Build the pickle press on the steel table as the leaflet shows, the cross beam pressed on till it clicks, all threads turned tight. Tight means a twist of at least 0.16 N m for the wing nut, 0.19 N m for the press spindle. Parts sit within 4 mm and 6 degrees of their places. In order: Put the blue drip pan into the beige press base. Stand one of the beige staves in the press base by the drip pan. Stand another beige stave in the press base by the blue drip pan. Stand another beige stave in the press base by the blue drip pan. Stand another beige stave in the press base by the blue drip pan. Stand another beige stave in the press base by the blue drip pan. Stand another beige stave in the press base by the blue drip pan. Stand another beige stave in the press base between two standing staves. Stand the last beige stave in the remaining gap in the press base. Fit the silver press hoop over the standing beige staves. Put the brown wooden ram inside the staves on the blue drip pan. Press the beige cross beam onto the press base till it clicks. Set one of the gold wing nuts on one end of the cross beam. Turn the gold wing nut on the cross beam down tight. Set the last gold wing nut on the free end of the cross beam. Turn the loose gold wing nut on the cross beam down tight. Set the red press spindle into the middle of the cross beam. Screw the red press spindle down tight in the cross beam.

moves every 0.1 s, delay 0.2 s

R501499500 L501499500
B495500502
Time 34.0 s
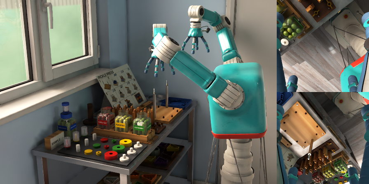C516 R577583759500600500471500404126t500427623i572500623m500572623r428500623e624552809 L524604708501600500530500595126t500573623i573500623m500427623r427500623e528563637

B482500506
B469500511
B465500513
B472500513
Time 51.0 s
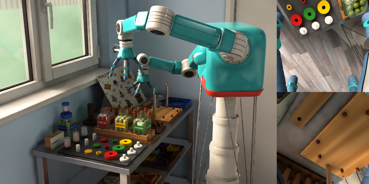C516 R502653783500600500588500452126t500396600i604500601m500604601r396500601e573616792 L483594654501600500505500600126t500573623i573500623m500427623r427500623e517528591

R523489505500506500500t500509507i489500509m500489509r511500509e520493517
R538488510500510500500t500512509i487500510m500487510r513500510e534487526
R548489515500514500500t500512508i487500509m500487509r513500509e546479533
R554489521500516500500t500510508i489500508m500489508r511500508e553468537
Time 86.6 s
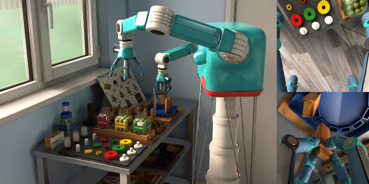C516 R534652782504600509408500539017t500485622i511500620m500516622r488500621e590585818 L483594654501600500505500600126t500573623i573500623m500427623r427500623e517528591

R501509501
R501510501
R501507501t500524483m499466472
hold
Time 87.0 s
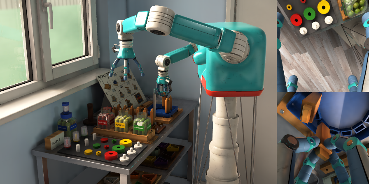C516 R534656782504599510407500537017t500485622i511500620m500516622r488500621e591588817 L483594654501600500505500600126t500573623i573500623m500427623r427500623e517528591

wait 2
Rt500513493i485500491m499480488r517500490
Rt500500499i499500500m500499500r501500500
Rt500499500i501500500m500501500r499500500
Rt500498500i502500500m500502500r498500500
Rt500498500i503500500m500502500r498500500
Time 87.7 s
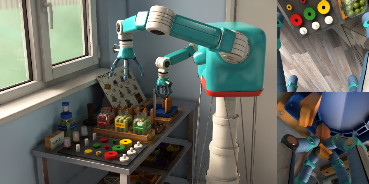C516 R534657782503599510407499537020t500484622i512500621m500517622r486500622e591588817 L483594654501600500505500600126t500573623i573500623m500427623r427500623e517528591

hold
Rt500499500i501500500
Rt500499500i504500501m500501500r496500500
R501499499503500499500t500498500i505500501m500502500r495500500
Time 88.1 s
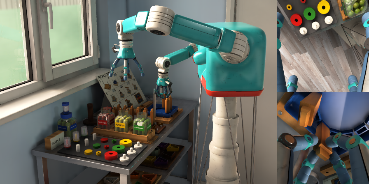C516 R534657782503599510407500537025t500481622i515500621m500520622r484500622e591588817 L483594654501600500505500600126t500573623i573500623m500427623r427500623e517528591

R500499498509500497500t500498501i505500502r495500501
R500495499510500496500t500498501r495500501
R500489499506500498500i502500501r497500501
R500483500i502500500
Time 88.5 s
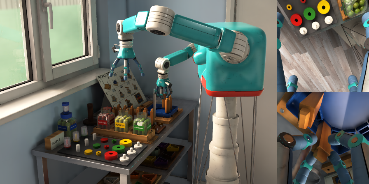C516 R534657782507598519407499537028t500479623i520500623m500521622r479500622e587591816 L483594654501600500505500600126t500573623i573500623m500427623r427500623e517528591

R501479500t500499500
R494481497499493500500m500501501
R483490491498481500500
R476498487498471500500
